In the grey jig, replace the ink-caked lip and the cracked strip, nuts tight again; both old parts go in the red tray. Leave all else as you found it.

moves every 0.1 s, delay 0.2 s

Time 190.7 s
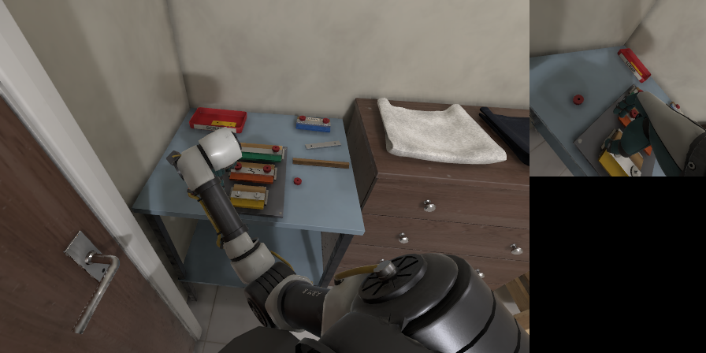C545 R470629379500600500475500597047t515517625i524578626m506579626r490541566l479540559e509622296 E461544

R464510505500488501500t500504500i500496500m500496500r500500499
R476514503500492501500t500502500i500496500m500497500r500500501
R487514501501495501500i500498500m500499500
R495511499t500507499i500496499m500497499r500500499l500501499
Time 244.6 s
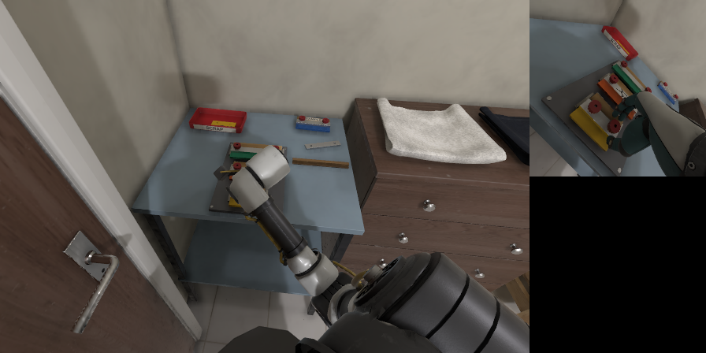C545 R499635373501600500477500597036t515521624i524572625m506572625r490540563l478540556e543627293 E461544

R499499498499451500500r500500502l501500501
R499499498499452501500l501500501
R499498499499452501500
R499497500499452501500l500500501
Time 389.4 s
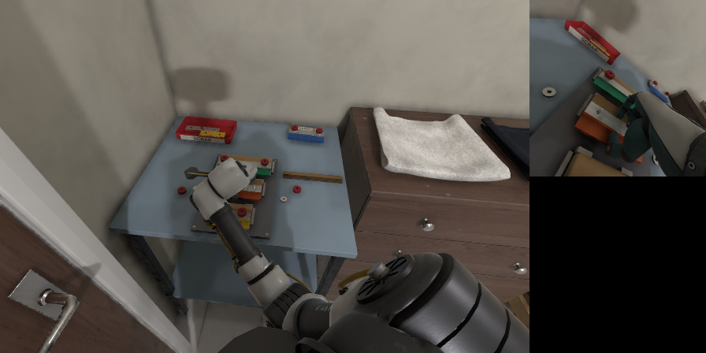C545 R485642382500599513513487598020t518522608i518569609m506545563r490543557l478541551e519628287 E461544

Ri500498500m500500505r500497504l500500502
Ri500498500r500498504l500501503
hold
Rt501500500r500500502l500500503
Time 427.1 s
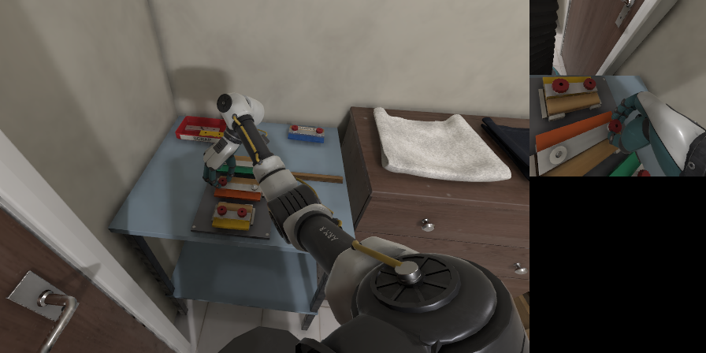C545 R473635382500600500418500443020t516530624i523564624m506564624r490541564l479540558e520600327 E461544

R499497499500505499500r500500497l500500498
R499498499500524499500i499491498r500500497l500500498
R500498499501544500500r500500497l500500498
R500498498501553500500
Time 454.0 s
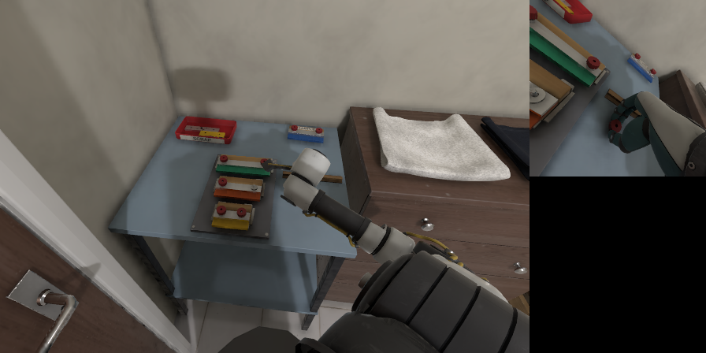C545 R530646386500600500511500599018t516531624i524563624m506564625r490540561l479540555e581609300 E461544

R499488500r500501498l500501498
R499481500
R499474499500499500500
R498470499500498500500r499501499l500501499
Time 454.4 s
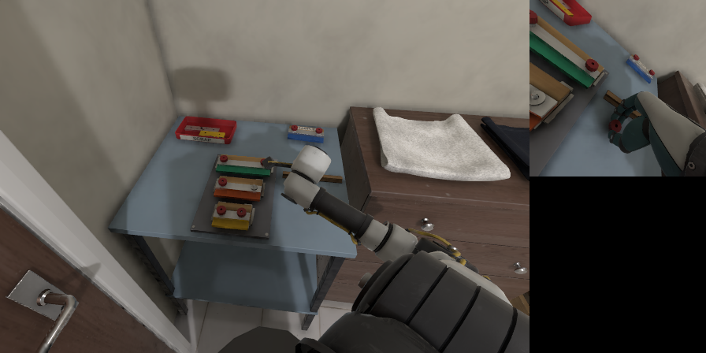C545 R530643386500600500511500599018t516531624i524563625m506564625r490541558l479540552e582607301 E461544

R493472499500492500500
R486476498500485500500
R478484497499475500500r500501499
R471490496499466500500
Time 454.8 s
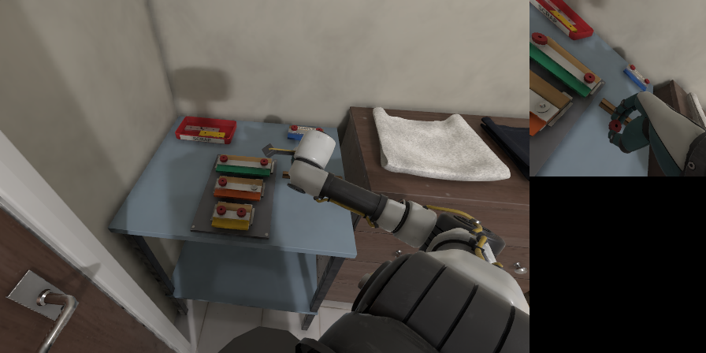C545 R529632385500600500502500600018t516531624i524563625m506564625r490542557l478542551e589595307 E461544

R467494496500461500500
R466495496500459501500
R466497497500459501500
R468497497500459501500
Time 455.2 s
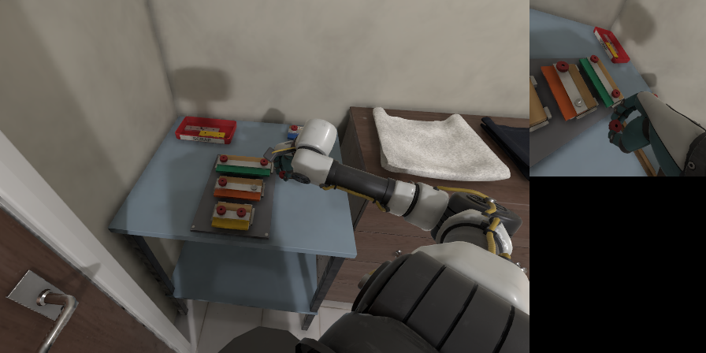C545 R517628384501600500454501589018t516531624i524563625m506564625r490543556l478542551e592586311 E461544

R472498497500459501500
R477498497500458500500
R483499496501457500500
R487500496501457501500
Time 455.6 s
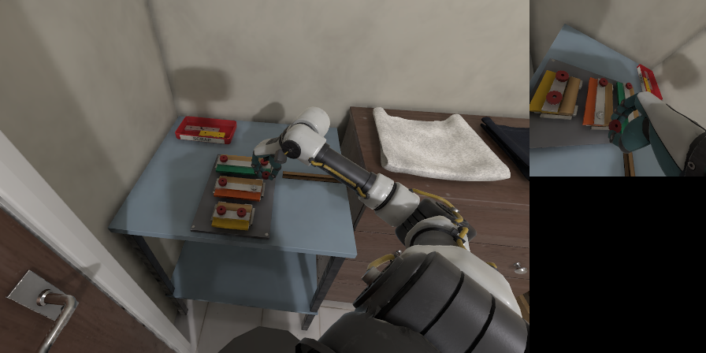C545 R505627382500600499411501546018t516531624i524563625m506564625r490543556l478542551e581595315 E461544

R490501496500457501500
R491501497500458500500
R492501497500462500500
R493501497500467500500
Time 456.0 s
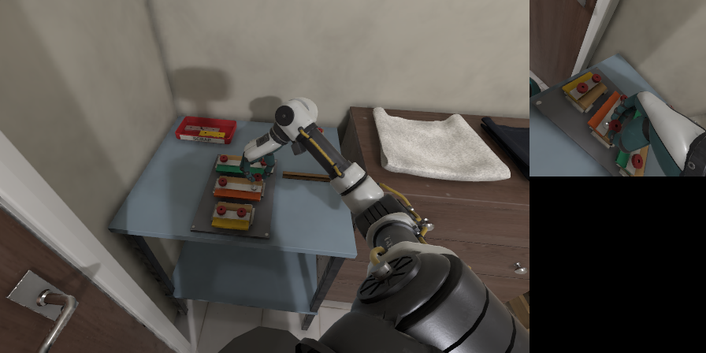C545 R500628381500600500401500484018t516531624i524563625m506564625r490543556l478542551e564601321 E461544

R495502497501476499500
R497501497501485499500
R499500498500493500500
R500498499500498500500
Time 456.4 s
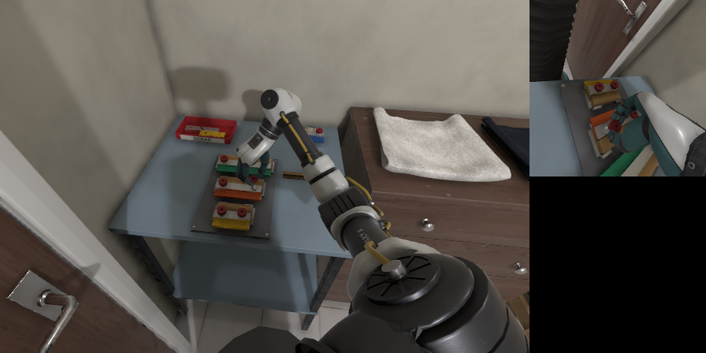C545 R497630380500600500417500444018t516531624i524563625m506564625r490543556l478542551e547601327 E461544

hold
hold
hold
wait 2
R501498498
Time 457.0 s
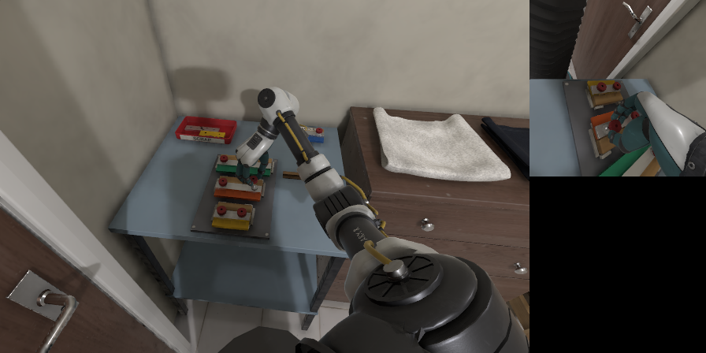C545 R497630380500600500419500441018t516531624i524563625m506564625r490543556l478542551e544601327 E461544

hold
hold
R500499498
hold
hold
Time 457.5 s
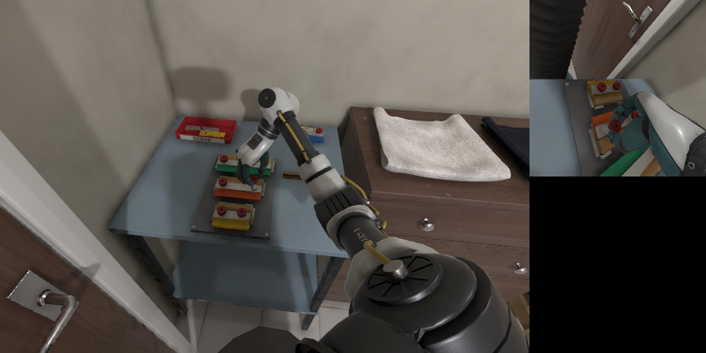C545 R497630380500600500419500441018t516531624i524563625m506564625r490543556l478542551e544601327 E461544

R500500498
R500503498
R500505498
R500506498
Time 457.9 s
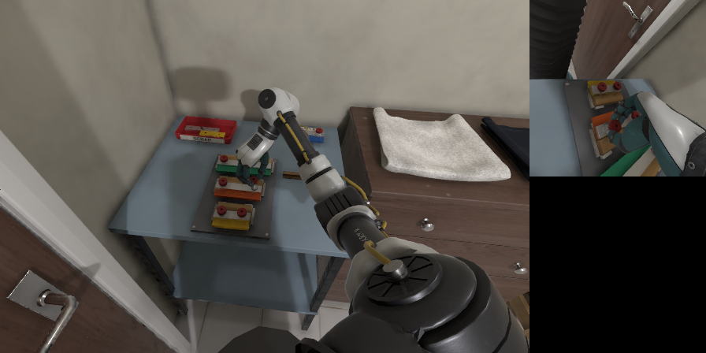C545 R497630380500600500419500441018t516531624i524563625m506564625r490543556l478542551e544601327 E461544

R500505498
R500504499
R500503499
R500501499
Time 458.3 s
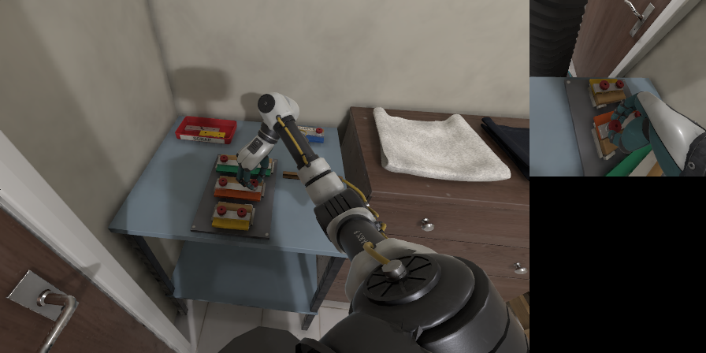C545 R497633380500600500419500441018t516531624i524563625m506564625r490543556l478542551e544602326 E461544

R500500498t499516495i498491497m500491497
hold
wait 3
R500500499500522500500
R500500499500545500500
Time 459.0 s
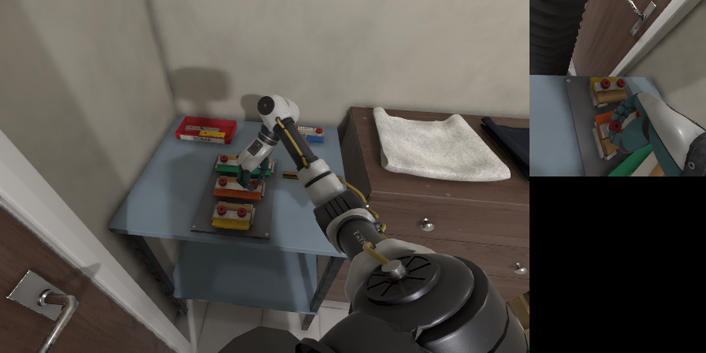C545 R497635380500600500419500441018t515530624i523563625m506564625r490543556l478542551e544603326 E461544

R501500498500552500500
R501500499500552500500
R500500499500551500500
R500500499501551500500
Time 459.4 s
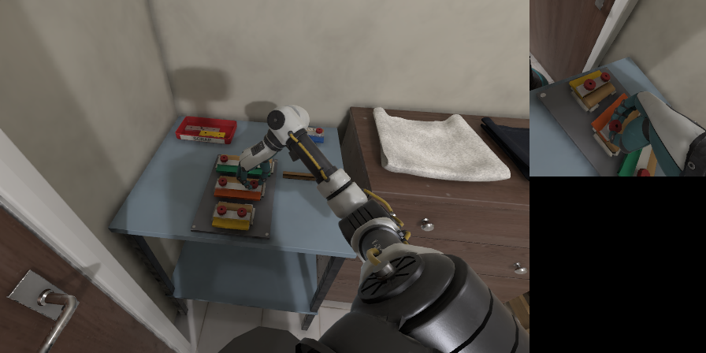C545 R497635380500600500401500487018t514531624i524563625m507564625r490543556l478542551e560605320 E461544

R500500499501550500500t503517495i498492498
R500500500501551500500
R500500500500552500500
R500500500500552499500
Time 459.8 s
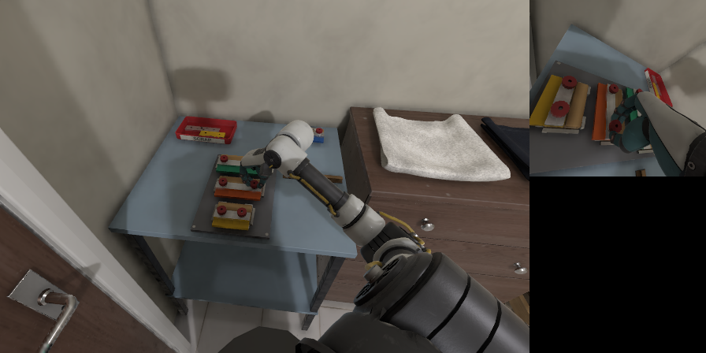C545 R497635380500600500418500558018t514531624i523563625m507564625r490543556l478542551e566611310 E461544

R501500500500554499500
R501500499500554499500
R501500499500554499500
R501500499500555499500
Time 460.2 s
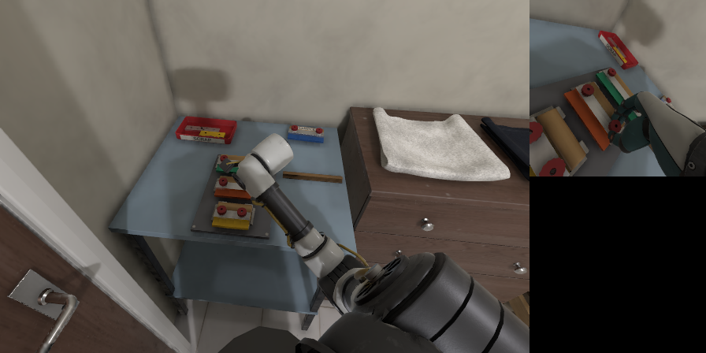C545 R497635381499600500481500598018t516530624i523563625m506563625r490543556l478542551e543624299 E461544

R501500498500554498500
R501500498499551498500
R501500498500540499500t499509498i499496499m500496499
R501500498500523499500t499500500i500500501m500499500
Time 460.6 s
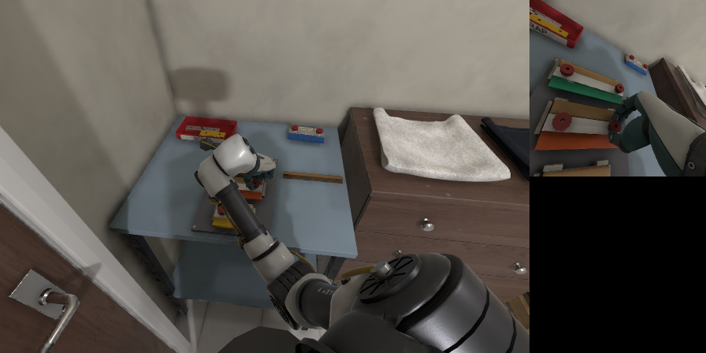C545 R498635381499600500557500582018t516530624i523563625m506563625r490543556l478542551e519623298 E461544

R501500498500497499500t500498500i500502500m500502500
R501500498499469500500t500496500i500504500m500504500
R501499498500453500500t500494500i500507500m500508500r500499502l500499501
R500498498501448500500t500494500i500507500r500497503l501497503
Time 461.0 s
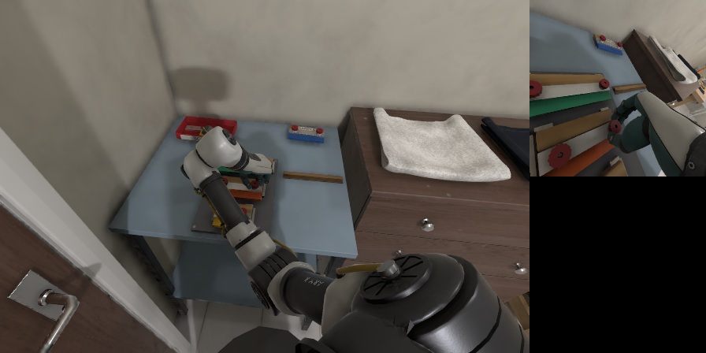C545 R498635380500600500580500560021t516528624i523564626m506564625r490543556l478542551e512620301 E461544

R499498498500446500500t500497500r500498506l501498505
R499498499500445500500i501502500r500499504l500499503
R499497499500447501500l500500502
R499498498500448501500r500500502l500500502
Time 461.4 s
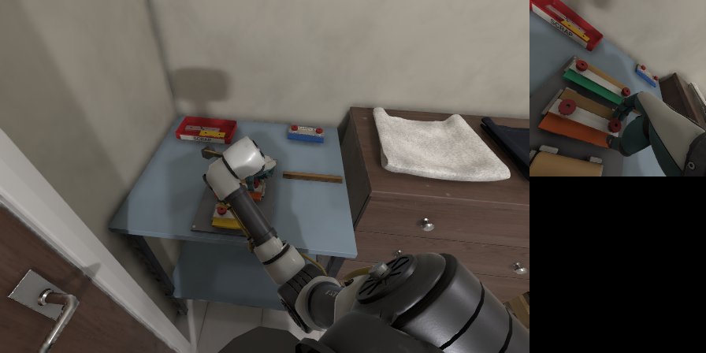C545 R498635380501600499518500598035t515522624i523572625m507572625r490540560l479539554e529626296 E461544

R499498498500448501500
R499498498499450501500r500500502l501500502
R500497499499450501500r500500502
R500498499499450501500r500500502l500500502
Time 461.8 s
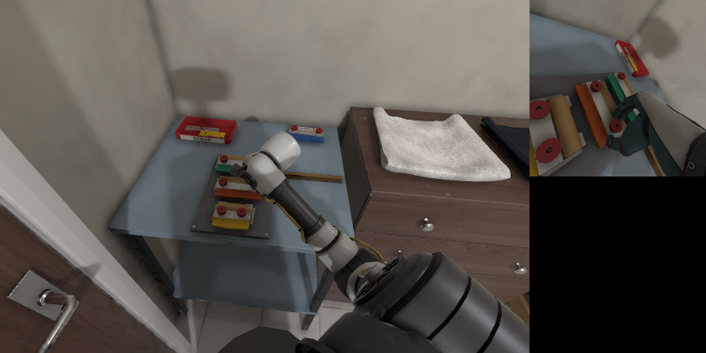C545 R497635380501600500443500582035t515522624i524572626m507572625r490540563l478539557e557619304 E461544

R499498500500451501500r500500502l500500502
R499497500500451501500
R500497500499450501500t500506500i500493500m500495500
R500498500499448500500t500502500i500498500m500499500
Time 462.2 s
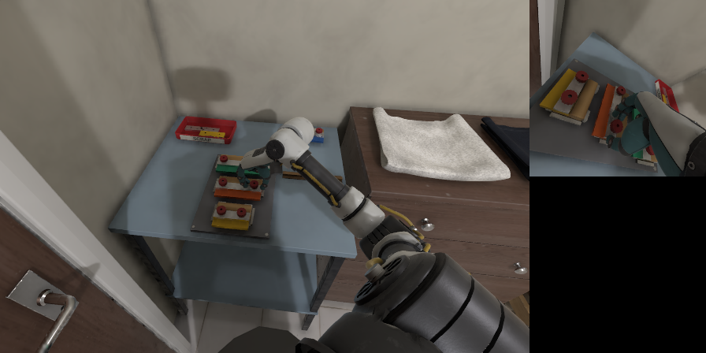C545 R497635380501600500402501522035t515522624i524572626m507572625r490540566l478539559e566607315 E461544

R499498499500450500500t500508498i499496499m500497499r500500499l500500499
R498497498500468500500t499504500i500494500m500496500r500501500l501500500
R499497498500488500500i500495500m500492500r500501500
Rt499496501i500496500m500497501r500500501
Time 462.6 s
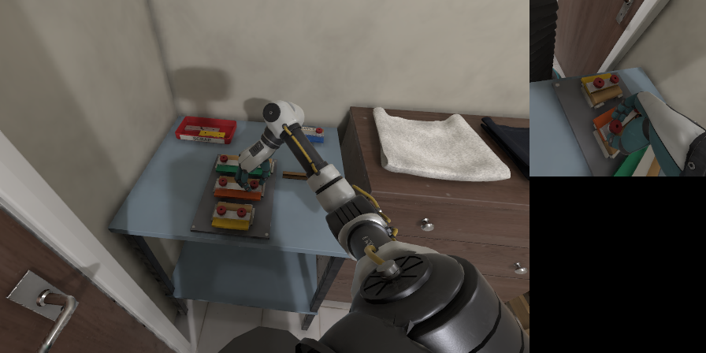C545 R497635380500600500413500450028t516526624i524568625m506569625r490540566l478539560e548604324 E461544

Ri500496500m500496500
Rt500506498i499497499m500498499r500500499
Rt501515497i499494498m500495498r500500497l500500498
R500499499t502521494i499492497m499493497l500500497
